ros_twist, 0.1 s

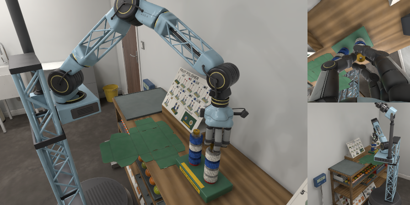R 437 -672 237, 0 0 -100, -69 -72 0, 23, tips 0 -17 174, 30 -7 172, 0 29 179, -30 -11 171. Base. Camera -86 -1053 740, 48 75 -45, 83 -56 -5

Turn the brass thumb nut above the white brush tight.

twist: {linear: {x: 0.004, y: -0.005, z: 0.000}, angular: {x: -0.03, y: -0.01, z: -0.53}}
gripper: {position: 0.008}
thumb: {thumb_x: 0.000, thumb_y: 0.000, thumb_z: 0.000}
index: {index_x: 0.000, index_y: 0.000, index_z: 0.000}
middle: {middle_x: 0.000, middle_y: 0.000, middle_z: 0.000}
ring: {ring_x: 0.000, ring_y: 0.000, ring_z: 0.000}
cmd_vel: {linear: {x: 0.000, y: 0.000}, angular: {z: 0.00}}
